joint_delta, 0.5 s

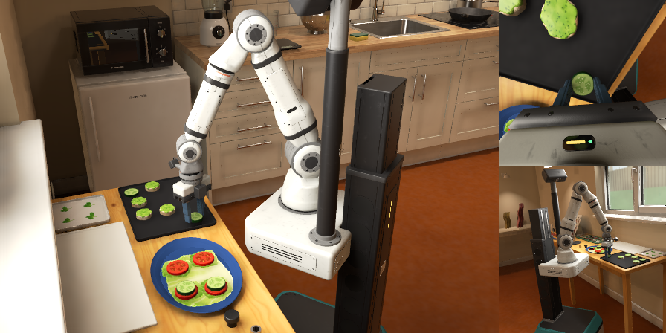R joints -40 18 138 0 25 51, 321 220 26, -1 -1 -100, -18 -98 1, 41. Torso joints 392. Base. Camera -535 1289 870, 47 -76 -45, -85 -52 -1

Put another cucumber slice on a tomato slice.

R500461492501548499498 B500500500
